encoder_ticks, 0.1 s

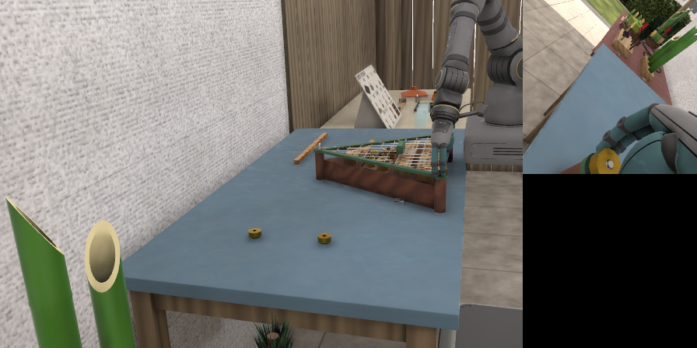R joints -40 26 29 118 -51 5 35, 216 432 102, 0 -1 -100, 23 97 -1, 20, tips 8 23 104, 20 54 105, 6 57 106. Torso joints 583. Base. Camera 143 1722 491, 36 -89 -28, -93 -36 -8
1593,2345,2376,3386,1470,2106,2447,20,8,23,104,20,54,105,6,57,106,583,0,0,2048

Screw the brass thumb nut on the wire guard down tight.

1212,2303,2017,3396,1326,2127,2883,5,16,52,93,18,41,101,4,39,99,582,0,0,2048
